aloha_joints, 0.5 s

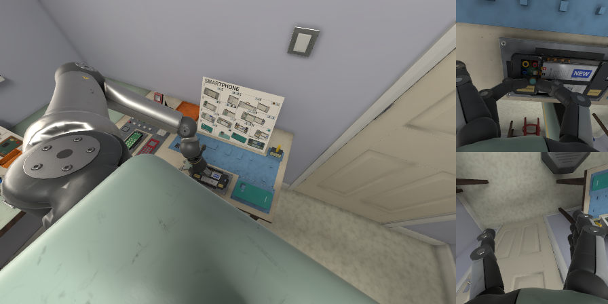R joints -2 132 14 120 -74 41 42, 396 -398 1214, 0 0 -100, 0 100 0, 126, tips 0 -75 145, 23 74 147, 0 74 147, -23 74 147. L joints 77 70 -121 127 -56 -28 -120, 295 323 803, 0 0 -100, 18 -98 0, 12, tips 0 16 129, 23 -102 130, 0 -14 131, -23 -102 130. Torso joints 791. Base. Head 33 58. Camera 111 38 1503, 44 29 -85, 55 -84 0
[1.343, 1.229, -2.104, 2.221, -0.973, -0.490, -2.098, 0.10, 0.000, 0.016, 0.129, 0.023, -0.102, 0.130, 0.000, -0.014, 0.131, -0.023, -0.102, 0.130, -0.039, 2.310, 0.253, 2.093, -1.291, 0.717, 0.741, 1.00, 0.000, -0.075, 0.145, 0.023, 0.074, 0.147, 0.000, 0.074, 0.147, -0.023, 0.074, 0.147, 0.791, 0.000, 0.000, 0.000, 0.577, 1.013]

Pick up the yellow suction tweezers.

[1.429, 1.172, -2.022, 2.264, -1.130, -0.395, -1.820, 0.21, 0.000, 0.023, 0.129, 0.023, -0.102, 0.130, 0.000, -0.021, 0.131, -0.023, -0.103, 0.129, -0.042, 2.311, 0.253, 2.089, -1.290, 0.717, 0.740, 1.00, 0.000, -0.075, 0.145, 0.023, 0.074, 0.147, 0.000, 0.074, 0.147, -0.023, 0.074, 0.147, 0.791, 0.000, 0.000, 0.000, 0.577, 1.013]
